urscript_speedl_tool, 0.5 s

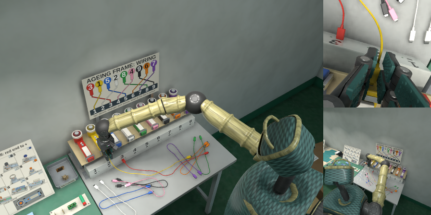R -276 1319 1007, -2 100 1, -82 -1 -58, 12. Camera 1464, 1 68 73, 100 -2 0

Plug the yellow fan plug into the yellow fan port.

speedl(in_tool([-0.011, -0.001, -0.001, 0.00, 0.00, 0.00]), a=5)
rq_move(254)
